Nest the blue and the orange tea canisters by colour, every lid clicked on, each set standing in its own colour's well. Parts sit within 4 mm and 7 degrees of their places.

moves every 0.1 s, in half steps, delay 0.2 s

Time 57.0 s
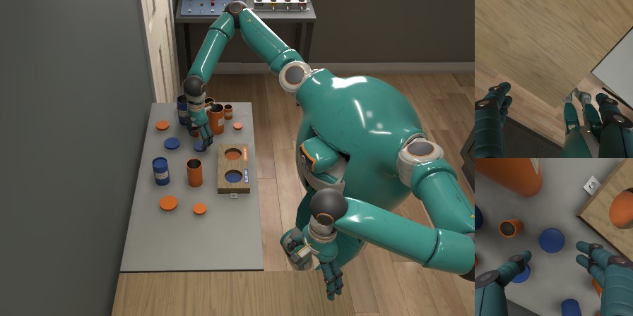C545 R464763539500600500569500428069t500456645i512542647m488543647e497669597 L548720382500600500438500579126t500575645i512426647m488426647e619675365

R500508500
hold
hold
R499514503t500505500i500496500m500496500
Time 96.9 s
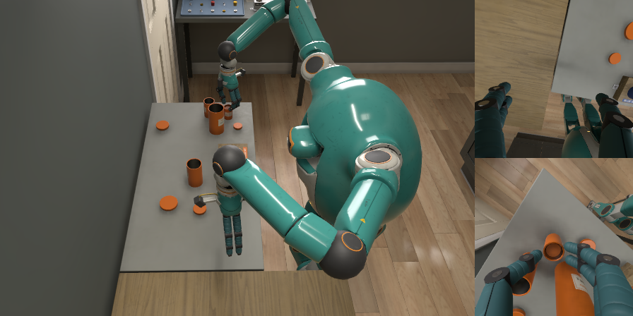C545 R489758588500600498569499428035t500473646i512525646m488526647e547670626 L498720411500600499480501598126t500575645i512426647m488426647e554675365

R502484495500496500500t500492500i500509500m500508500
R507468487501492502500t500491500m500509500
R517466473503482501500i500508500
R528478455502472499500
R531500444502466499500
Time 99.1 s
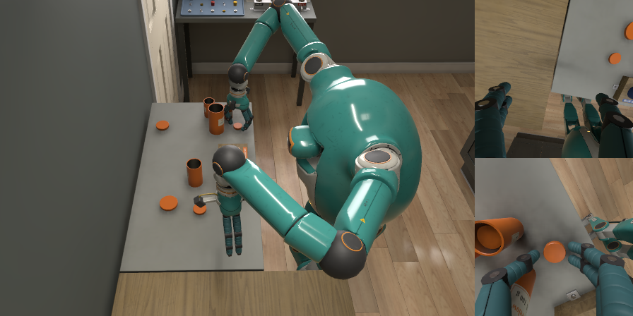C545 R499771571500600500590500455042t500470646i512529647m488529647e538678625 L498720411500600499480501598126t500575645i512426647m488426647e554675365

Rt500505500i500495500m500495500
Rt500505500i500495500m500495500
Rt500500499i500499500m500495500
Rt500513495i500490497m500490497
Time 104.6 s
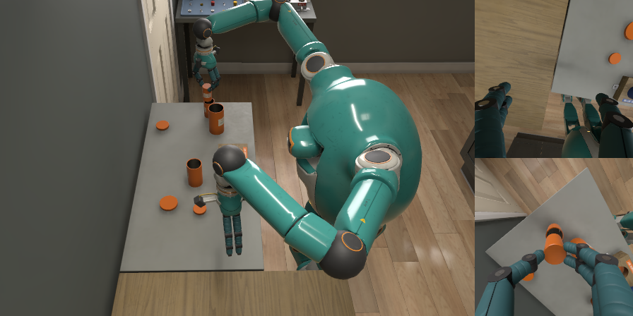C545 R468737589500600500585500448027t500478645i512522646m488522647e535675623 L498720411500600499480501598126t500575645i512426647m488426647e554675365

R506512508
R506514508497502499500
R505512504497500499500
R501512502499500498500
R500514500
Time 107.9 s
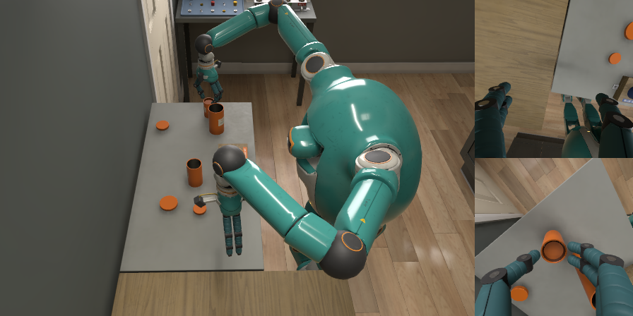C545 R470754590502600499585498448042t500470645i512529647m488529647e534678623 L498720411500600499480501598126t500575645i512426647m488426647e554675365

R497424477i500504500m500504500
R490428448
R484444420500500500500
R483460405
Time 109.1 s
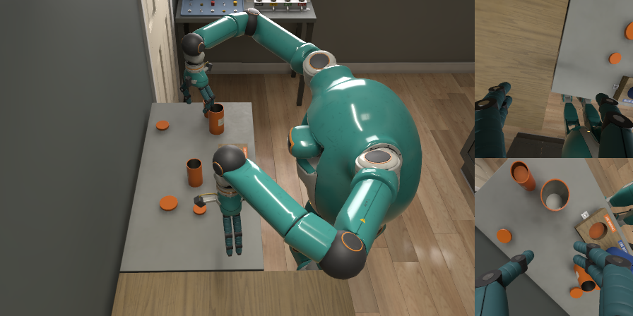C545 R464729545501600499585499448060t500460645i512538647m488538647e508681605 L498720411500600499480501598126t500575645i512426647m488426647e554675365

R500510394e454504423
R504514393e456508419
R505516395e463510418
R506524397501500502500
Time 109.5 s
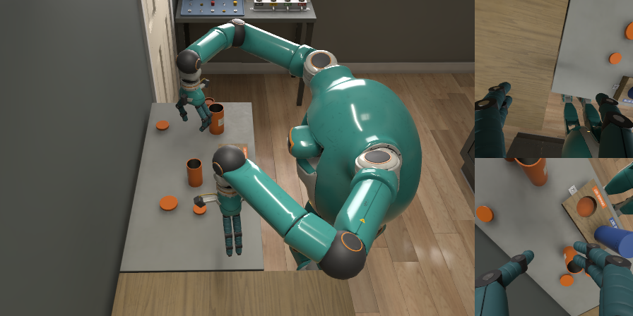C545 R464730522501600500585499447060t500460645i512538647m488538647e496683588 L498720411500600499480501598126t500575645i512426647m488426647e554675365

R508524396
R510532397
R511538401
R513548407
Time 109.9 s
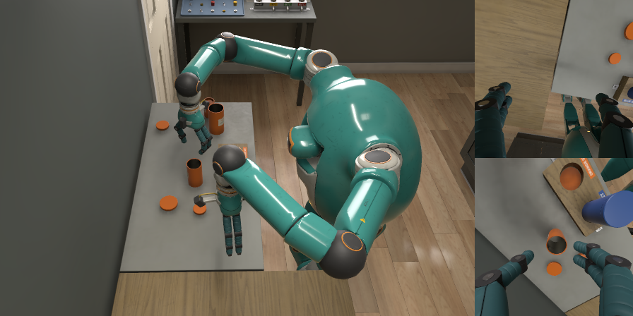C545 R465734499501600500585500447060t500460645i512538647m488538647e488686569 L498720411500600499480501598126t500575645i512426647m488426647e554675365

R514556413
R513568423e500528432
R511576435
R508576455
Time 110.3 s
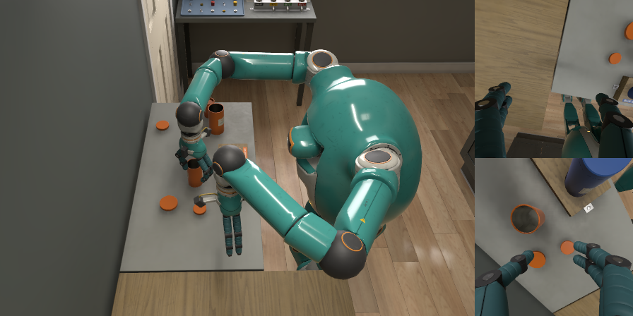C545 R468745478501600500585499447060t500460645i512538647m488538647e486692550 L498720411500600499480501598126t500575645i512426647m488426647e554675365

R506570474
R503550489499500503500
R501532497
R500518500
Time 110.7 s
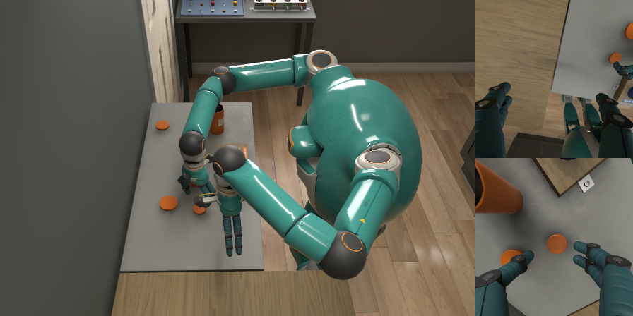C545 R470761467501600500585499447060t500460645i512538647m488538647e487700540 L498720411500600499480501598126t500575645i512426647m488426647e554675365

hold
R500502500
hold
hold
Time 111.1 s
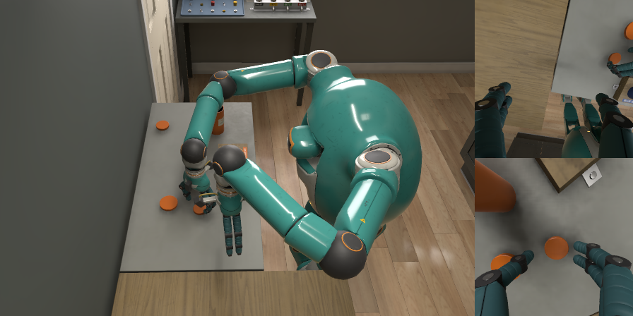C545 R470766467500600500585500447060t500460645i512538647m488538647e487703539 L498720411500600499480501598126t500575645i512426647m488426647e554675365

hold
R501514497t500505500i500495500m500495500
R504526495
R504526495t500505500i500495500m500495500
R503518496t500505500i500495500m500495500
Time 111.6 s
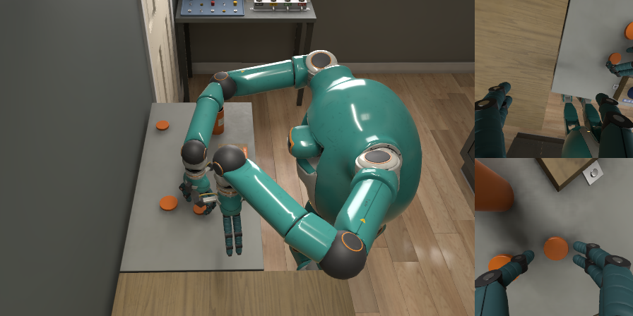C545 R470768466500600500585500447057t500462645i512536647m488536647e488703539 L498720411500600499480501598126t500575645i512426647m488426647e554675365

R502510499t500505500i500495500m500495500
R500504500i500495500m500495500
Rt500505500i500494500m500495500
Rt500505500i500494500m500495500
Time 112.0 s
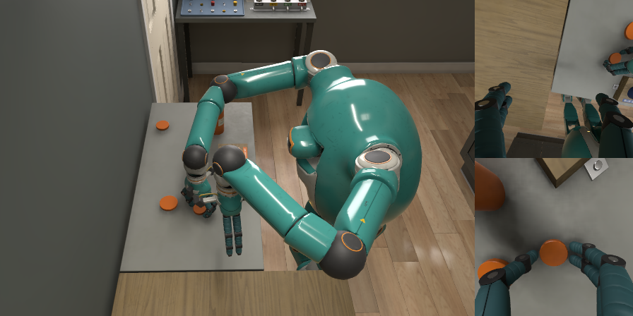C545 R471771466500600500585500447045t500468645i512531647m488531647e488706538 L498720411500600499480501598126t500575645i512426647m488426647e554675365

Ri500494500m500495500
Rt500499500i500499500m500495500
Rt500506499i500494499m500495499
Rt500521493i500484495m500486495
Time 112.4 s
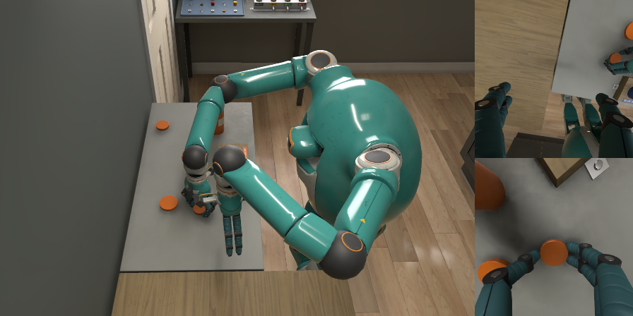C545 R471771466500600500585500447038t500471646i512527647m488526647e488706538 L498720411500600499480501598126t500575645i512426647m488426647e554675365

R500498500t500528489i500479492m500482493
R500482500i500480493m500482494
R501460502t500526490i500479493m500482494
R499436512
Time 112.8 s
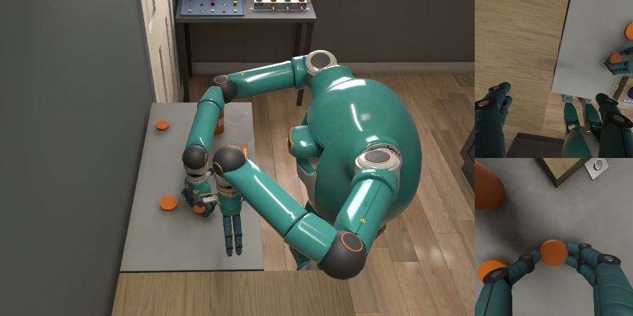C545 R471771466500600500585500447035t500473645i512526647m488524646e488706538 L498720411500600499480501598126t500575645i512426647m488426647e554675365

R499418523i500478493m500481494
R499414544e493448547
R499420566
R500430584t500529489i500476492m500479493
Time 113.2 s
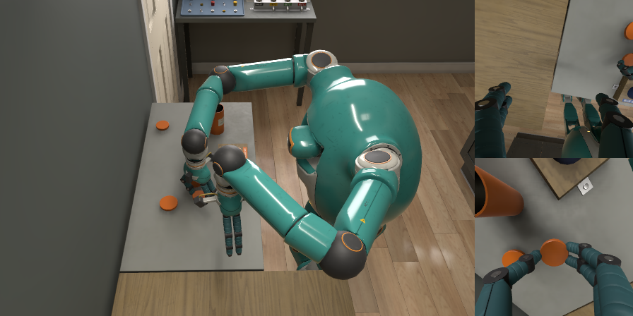C545 R471756469500600500585500447035t500473645i512526647m488524646e487699541 L498720411500600499480500598126t500575645i512426647m488426647e554675365

R500442593t500532486i500473490m500476491
R499454596t500535484i500470489m500474490
R499462600
R499468605i500470488
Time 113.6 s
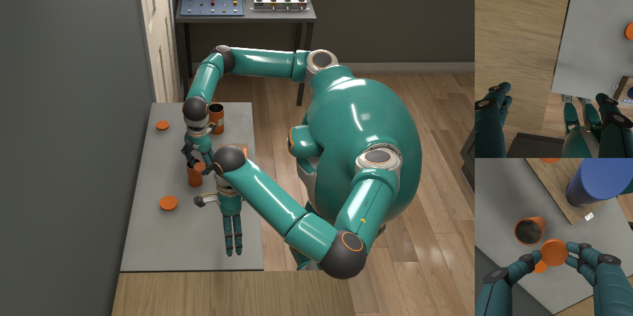C545 R471741488499600499585500447034t500473645i512526647m488524646e487690558 L498720411500600500480500598126t500575645i512426647m488426647e554675365

R499474605e530480593
R499480607t500532486i500472489m500475491e539480593
R500484609501500497500t500526490i500476492m500480493e544484590
R499486607t500525491i500478493m500481494e551486586
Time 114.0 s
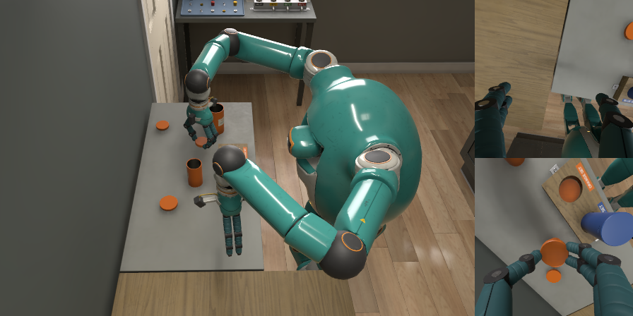C545 R470735511499600500585500447034t500474645i512526647m488524646e492686579 L498720411500600500480500598126t500575645i512426647m488426647e554675365

R501494608e555488582
R499496607
R500502609
R499504607
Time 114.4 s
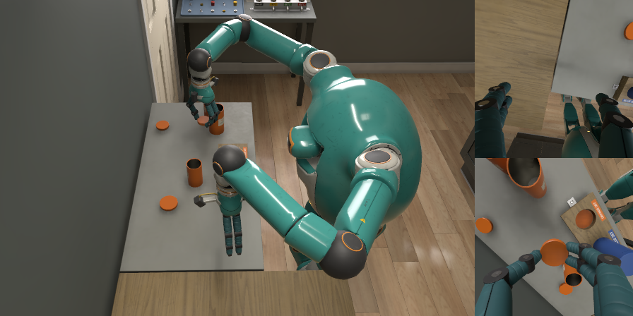C545 R470732535500600500585500447034t500473645i512526647m488524646e503683599 L498720411500600500480500598126t500575645i512426647m488426647e554675365

R500508606
R499514607
R499520607
R499528605
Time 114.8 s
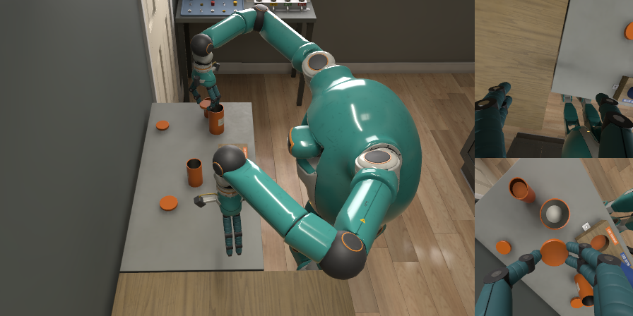C545 R470734559500600500585500448034t500473645i512526647m488524646e517680613 L498720411500600500480500598126t500575645i512426647m488426647e554675365

R501536599
R501542581
R500546559500500500500
R500540534
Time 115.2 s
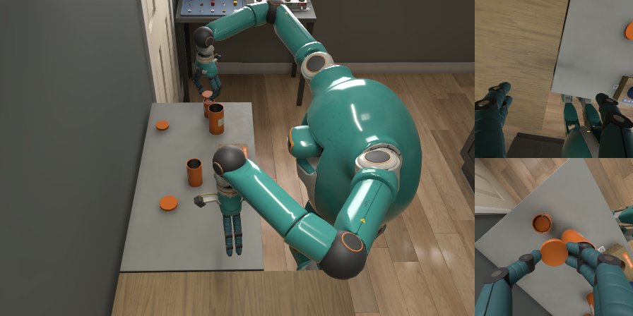C545 R470741581500600500585500447034t500473645i512526647m488524646e531677622 L498720411500600500480500598126t500575645i512426647m488426647e554675365

R500530516
R499518507
R500510500
hold
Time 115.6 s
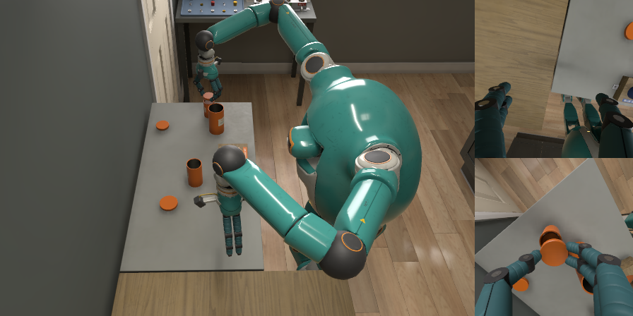C545 R470749588500600500585500448034t500473645i512526647m488524646e534677623 L498720411500600499480501598126t500575645i512426647m488426647e554675365

hold
R500500500
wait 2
R499506507
R498514513
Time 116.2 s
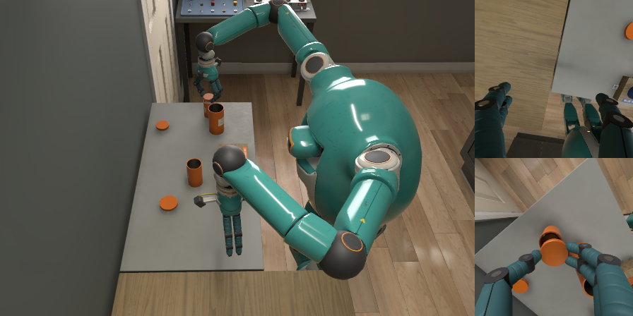C545 R470749588500600500585500448034t500473645i512526647m488524646e534678623 L498720411500600499480501598126t500575645i512426647m488426647e554675365

R498516513
R498514505
R499514503
R500516500
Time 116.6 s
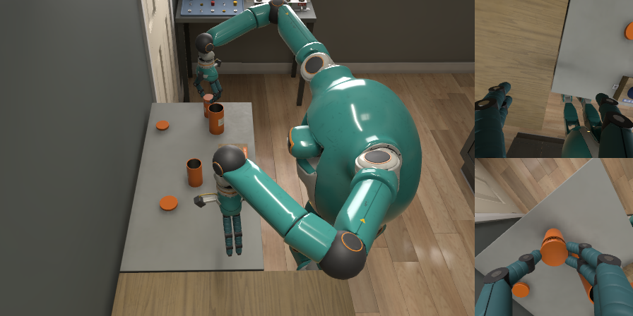C545 R469752590500600500585500448034t500473645i512526647m488524646e534678623 L498720411500600499480501598126t500575645i512426647m488426647e554675365

R500516500
R500516500
R500520500t500528488i500475491m500479493
R500526500t500531486i500472489m500476491
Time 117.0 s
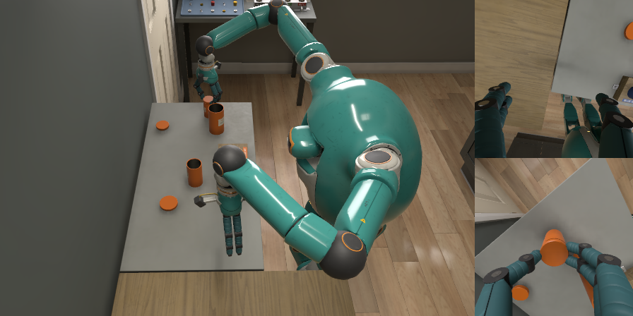C545 R469754590500600500585500448034t500473645i512526647m488524646e534679623 L498720411500600499480501598126t500575645i512426647m488426647e554675365

Rt500535484i500471489m500473490
Rt500534484
hold
hold
R500506500t500532486i500472491m500475491
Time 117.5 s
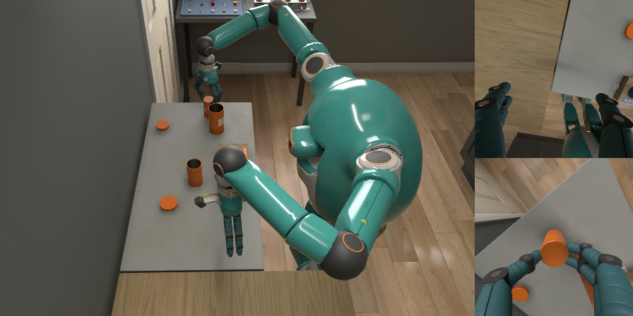C545 R469755590500600500585501448034t500474644i512526646m488524646e534679623 L499720410500600500480500598126t500575645i512426647m488426647e554676365

R500488500t500526490i500477493m500480494
R494466492t500523492i500480494m500483495
R487442480t500519494i500482495m500485496
R475436457t500512497i500487497m500490497e472496486
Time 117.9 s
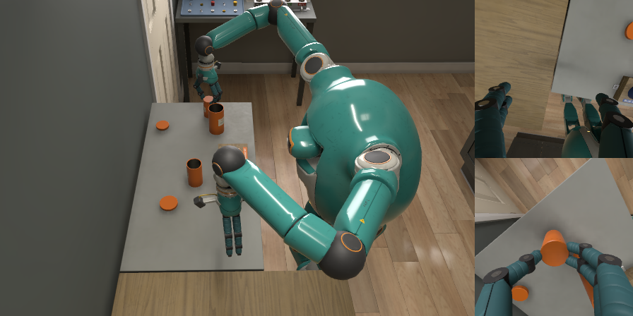C545 R469753590501600500585500448034t500474644i512527647m488524646e534679623 L498720411500600499480501598126t500575645i512426647m488426647e554676365

R462440438e450504475
R457448423t500514496m500489497
R458458418t500516496i500486497
R463464413t500515496i500487497m500490497
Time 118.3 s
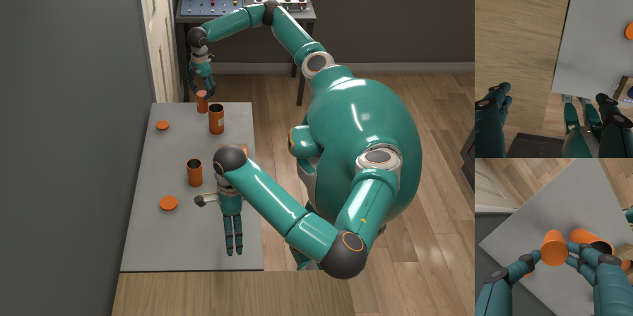C545 R463740579500600500585500448035t500473645i512526647m488524646e528679620 L498720411500600499480501598126t500575645i512426647m488426647e554675365

R465468410
R469474405
R477478401
R485480404
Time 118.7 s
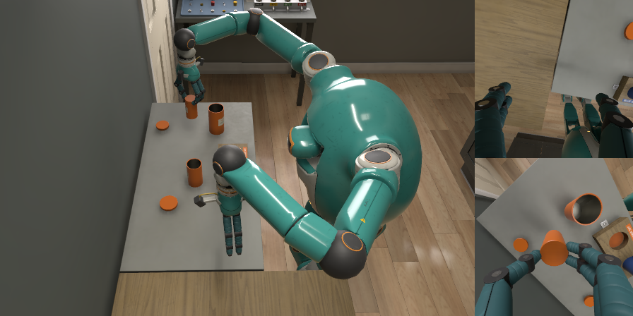C545 R455732560500600500585500448035t500473645i512526647m488524646e513682610 L498720411500600499480501598126t500575645i512426647m488426647e554675365

R491482403e453496437
R496484400e456492435
R503486401e460496433
R512490400e464498433
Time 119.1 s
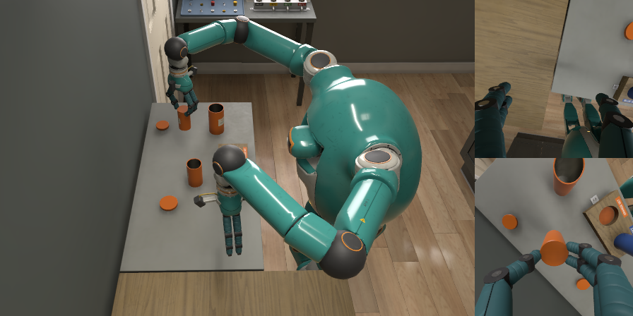C545 R452728538500600500585500447035t500473645i512526647m488524646e501683596 L498720411500600499480501598126t500575645i512426647m488426647e554675365

R517490400
R522496402
R527498406
R528500417
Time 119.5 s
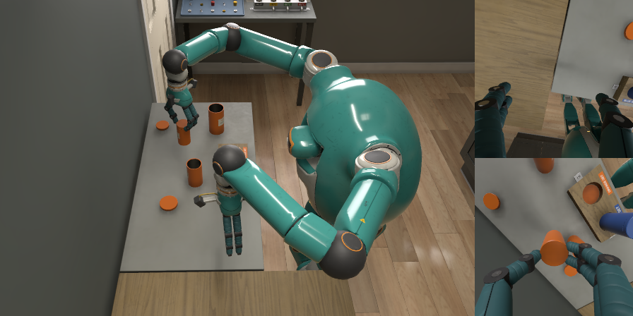C545 R455726516501600500585500447035t500473645i512526647m488524646e493682581 L498720411500600499480501598126t500575645i512426647m488426647e554675365

R528504433
R521506455
R512508471
R506506486
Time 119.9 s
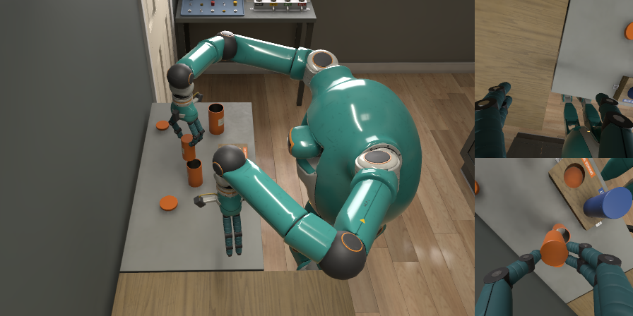C545 R461726499501600500585499448035t500473645i512526647m488524646e489683568 L498720411500600499480501598126t500575645i512426647m488426647e554675365

R503506494
hold
hold
R500500500
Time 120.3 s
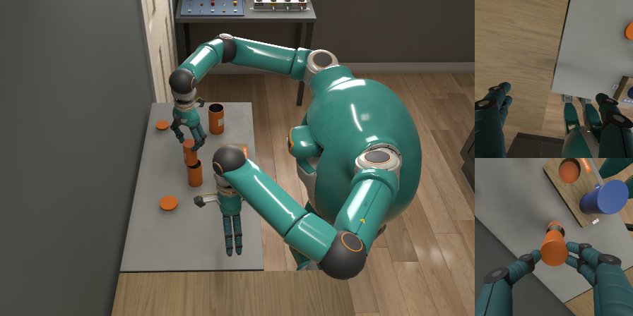C545 R462728496500600500585499447035t500473645i512526647m488524646e488684565 L498720411500600499480501598126t500575645i512426647m488426647e554675365

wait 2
R505506502503500501500
R511512503
R509514504502500499500
R506512503
R503512501502500499500e500498500
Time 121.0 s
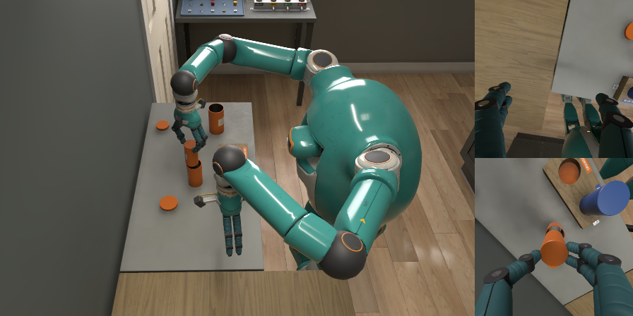C545 R464729497500600501585500448035t500473645i512526647m488524646e488685566 L498720411500600499480501598126t500575645i512426647m488426647e554675365

R500514500
R502518499
R503528501
R503542501
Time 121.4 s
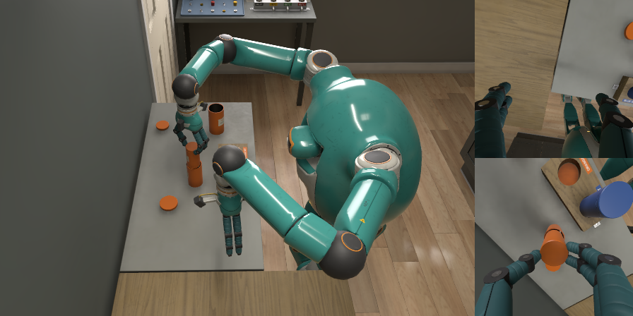C545 R464732497501600502585500447035t500473645i512526647m488524646e488685566 L498720411500600499480501598126t500575645i512426647m488426647e554676365

R500552500
R500552500
R500542500
R500530500
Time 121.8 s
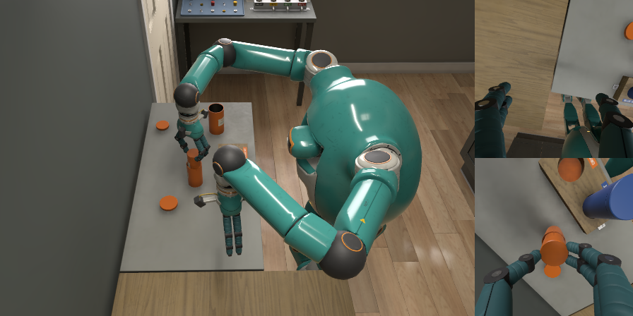C545 R464741497501600502585500447035t500473645i512526647m488524646e488690567 L498720411500600499480501598126t500575645i512426647m488426647e554676365

R500520500
R500510500
R500506500
hold
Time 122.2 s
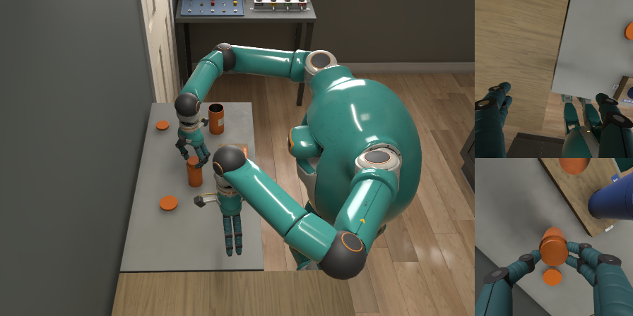C545 R464748497501600502585500447035t500473645i512526647m488524646e488694567 L498720411500600499480501598126t500575645i512426647m488426647e554675365

hold
Rt500511497i500490498m500493499
Rt500504499i500497499m500497499
Rt500499500i500501500m500501500
Rt500498500i500502500m500502500
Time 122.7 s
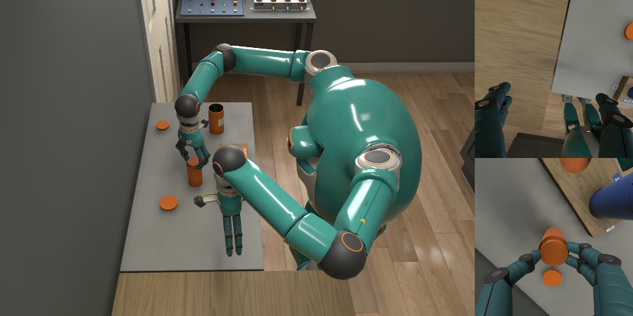C545 R464749497501600502585500447035t500473645i512526647m488524646e488694567 L498720411500600499480501598126t500575645i512426647m488426647e554675365

Rt500497500i500503500m500503500
Rt500496500i500504500m500504500
Rt500496500i500505500m500508500
Rm500506500
